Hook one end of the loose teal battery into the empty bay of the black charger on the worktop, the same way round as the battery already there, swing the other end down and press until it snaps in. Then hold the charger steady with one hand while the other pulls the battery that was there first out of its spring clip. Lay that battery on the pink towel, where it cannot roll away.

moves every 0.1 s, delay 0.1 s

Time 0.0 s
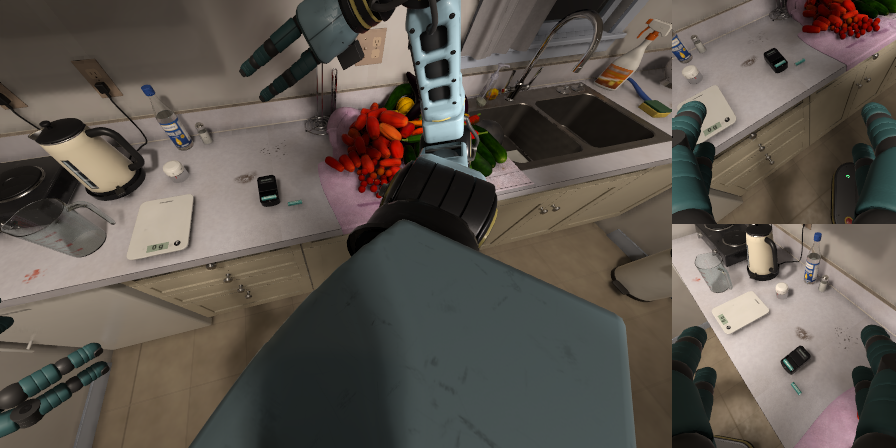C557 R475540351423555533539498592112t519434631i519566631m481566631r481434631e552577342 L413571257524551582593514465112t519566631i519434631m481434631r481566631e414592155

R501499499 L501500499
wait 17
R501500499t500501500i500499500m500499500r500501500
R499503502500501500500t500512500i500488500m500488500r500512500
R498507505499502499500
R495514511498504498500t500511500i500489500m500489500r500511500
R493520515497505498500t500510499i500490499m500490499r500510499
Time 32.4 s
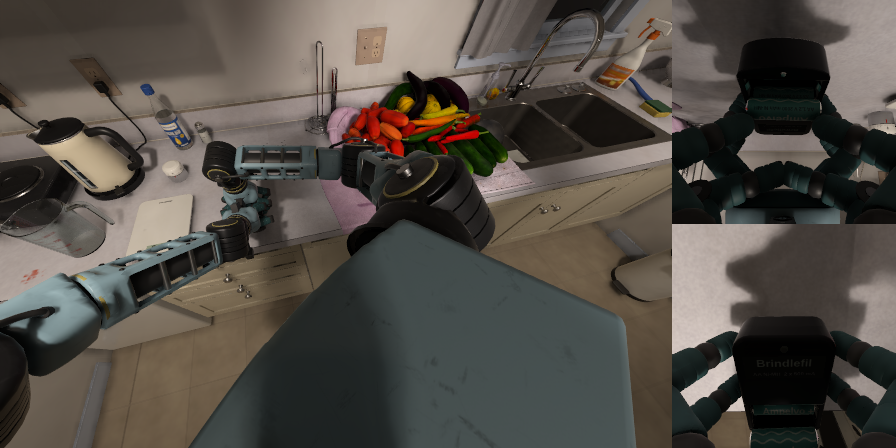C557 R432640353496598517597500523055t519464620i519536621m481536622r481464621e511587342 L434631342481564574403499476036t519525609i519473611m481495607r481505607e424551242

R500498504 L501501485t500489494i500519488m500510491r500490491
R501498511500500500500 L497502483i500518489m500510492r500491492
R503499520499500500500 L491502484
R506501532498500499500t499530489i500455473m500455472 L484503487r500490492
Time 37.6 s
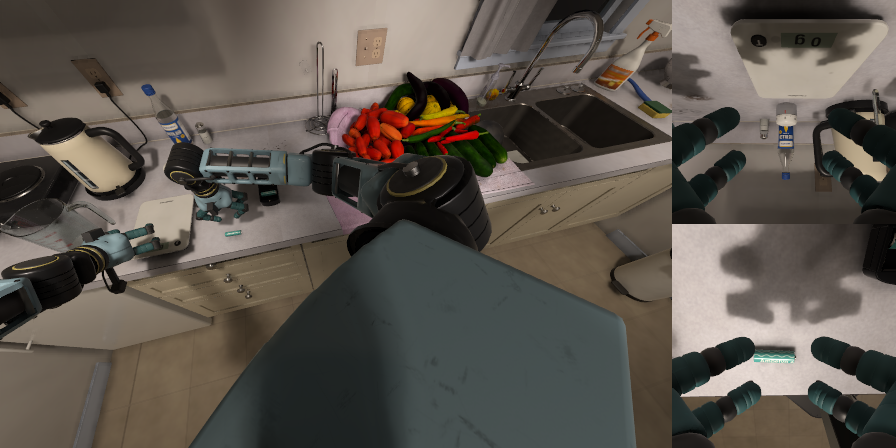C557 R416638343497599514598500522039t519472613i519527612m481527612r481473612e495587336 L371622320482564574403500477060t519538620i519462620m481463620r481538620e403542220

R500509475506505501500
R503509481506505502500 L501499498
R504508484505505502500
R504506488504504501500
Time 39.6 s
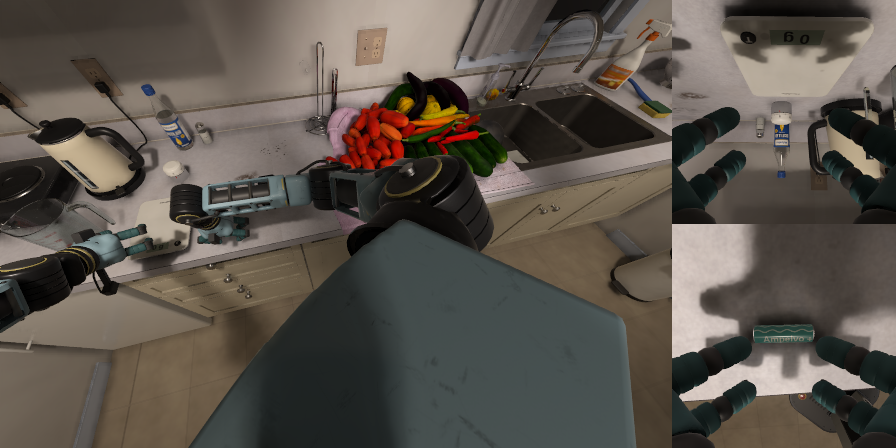C557 R417651335496598521598500517040t519472613i519528613m481528613r481472613e495593332 L370622319482565574403500476060t519538620i519462620m481463620r481538620e403541220

R501511499
R501508499
R501505499
hold
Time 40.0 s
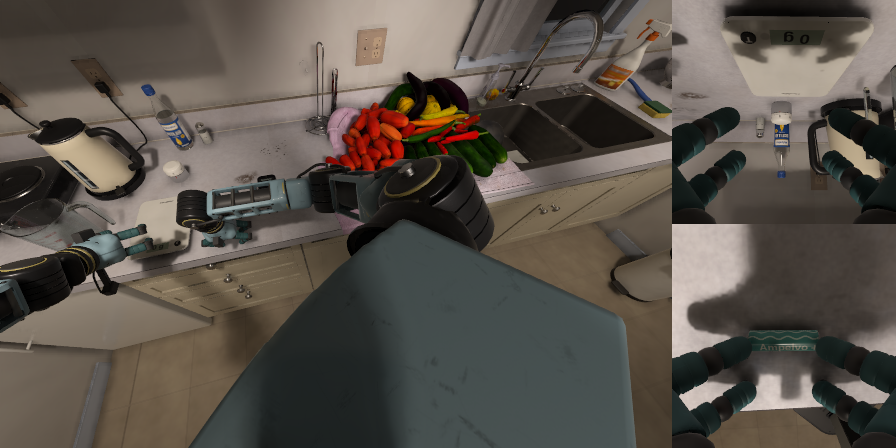C557 R417655335496598521598500518040t519472613i519528612m481528613r481472613e495593332 L370622319482564574403500476060t519538620i519462620m481463620r481538620e403541220

Ri500501501
hold
hold
R501504500i500502502
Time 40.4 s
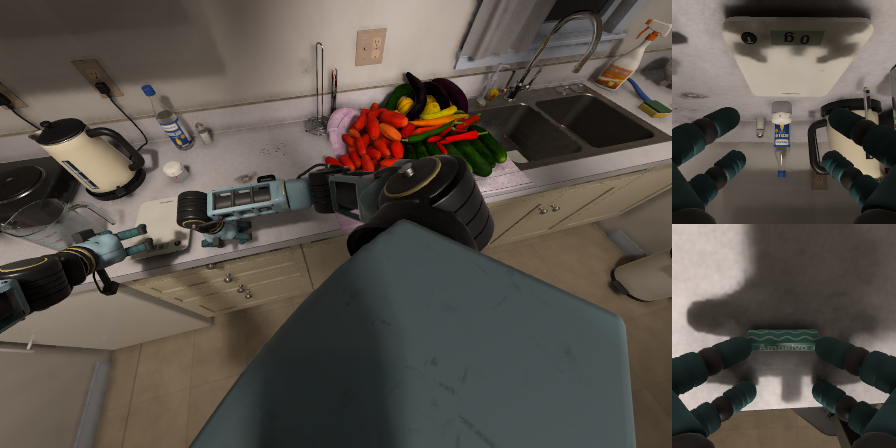C557 R416655335496598521598500518040t519472613i519528612m481528613r481472613e494593332 L369622319482564574403500476060t519538620i519462620m481463620r481538620e403541221

hold
Ri500498498m500497497r500503497
hold
Ri500497498
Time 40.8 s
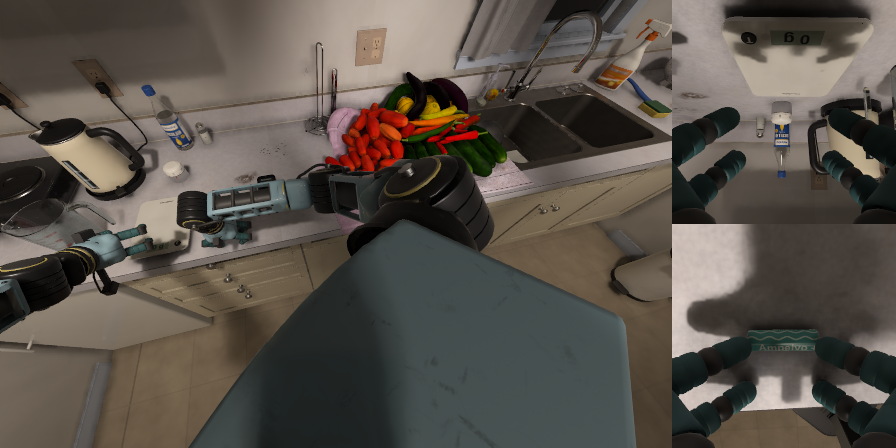C557 R416655335496598521598500518039t519472613i519527611m481527611r481473612e494593332 L369622319482564574403500476060t519538620i519462620m481463620r481538620e403541221

Ri500497498m500497498r500503498
Ri500499500m500496499r500504499
Ri500499500m500496499
Ri500499500m500495500r500505500
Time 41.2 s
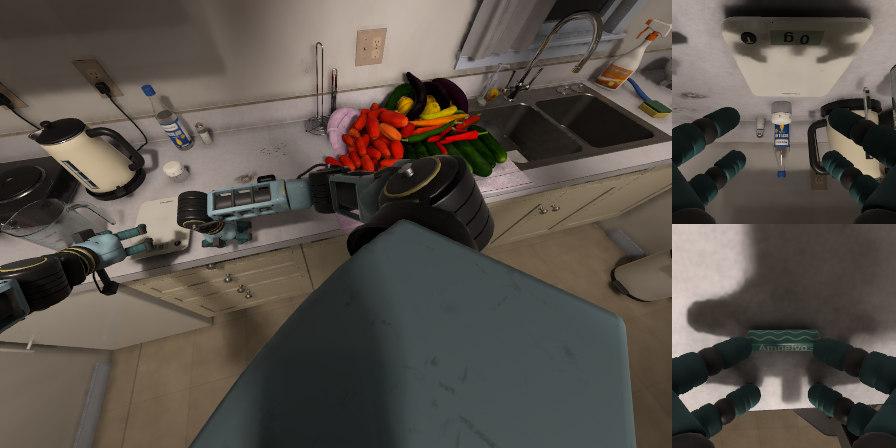C557 R416655335496598521598501518038t519472612i519526610m481524609r481476609e495594332 L369622319482564574403500476060t519538620i519462620m481463620r481538620e403541221

Ri500499500m500495500r500505500
Ri500499500m500495500r500505500
Ri500499500m500495500r500505500
Ri500499500m500495500r500505500
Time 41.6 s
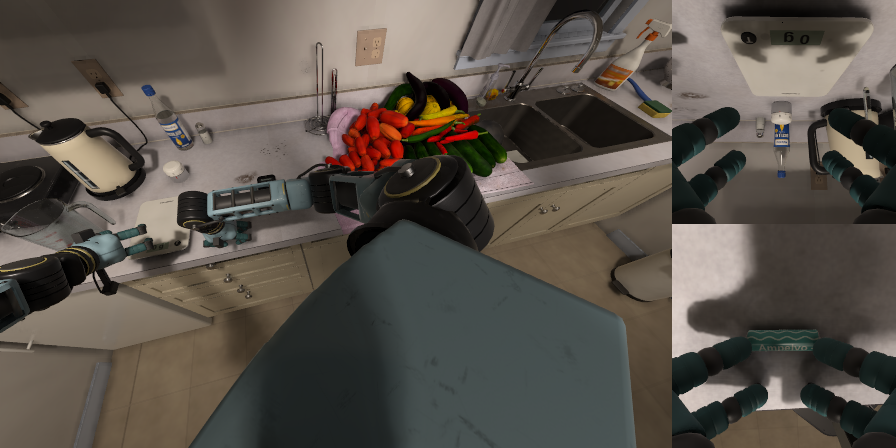C557 R416655335496598521598501518038t519472612i519526610m481518609r481482609e495594332 L369622319482564574403500476060t519538620i519462620m481463620r481538620e403541221

Rm500495500r500505500
Rm500495500r500505500
Rm500495500r500505500
Rm500495500r500505500
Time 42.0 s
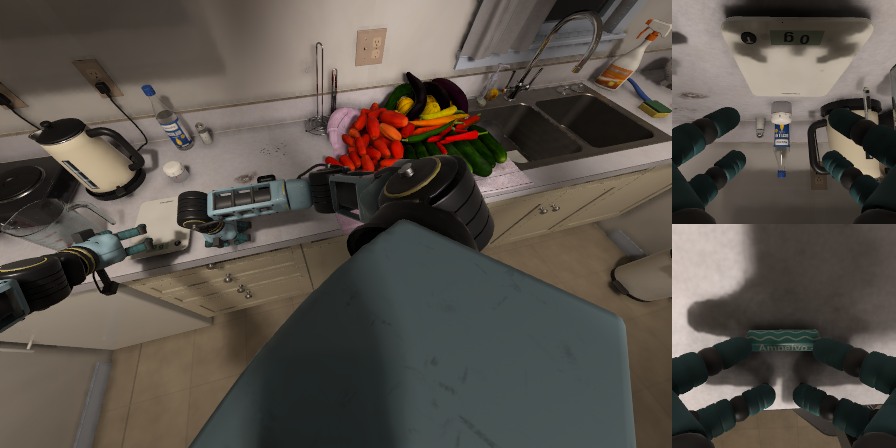C557 R416655335496598521598501518038t519472612i519526610m481513609r481487609e495594332 L369622319482564574403500476060t519538620i519462620m481463620r481538620e403541221

Rm500495500r500505500
Rm500495500r500505500
Rm500495500r500505500
Rt500504498i500495498m500497497r500503497
